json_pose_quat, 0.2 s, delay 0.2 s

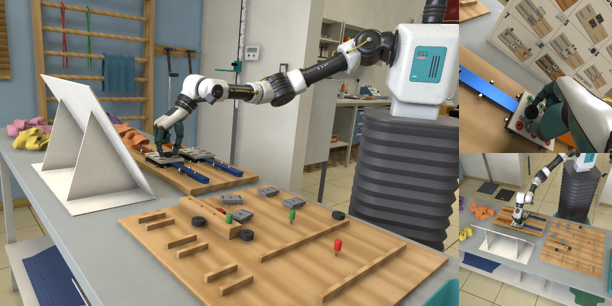R 455 -705 60, 0 0 -100, 87 -50 0, 16, tips 15 26 124, 16 70 126, 6 45 69, -10 42 62, -22 40 56. Base. Camera 1320 -193 315, -91 -33 -24, -36 93 7
{"arm": {"position": [0.455, -0.705, 0.060], "rotation": [0.000, -0.865, -0.501, 0.001], "gripper": 0.016, "thumb": [0.015, 0.026, 0.124], "index": [0.016, 0.070, 0.126], "middle": [0.006, 0.045, 0.069], "ring": [-0.010, 0.042, 0.062], "little": [-0.022, 0.040, 0.056]}, "base": [0.000, 0.000, 0.000]}

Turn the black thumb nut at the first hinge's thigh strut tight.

{"arm": {"position": [0.455, -0.706, 0.060], "gripper": 0.001, "thumb": [0.001, 0.037, 0.124], "index": [0.030, 0.059, 0.125], "ring": [-0.010, 0.042, 0.063], "little": [-0.021, 0.040, 0.055]}}
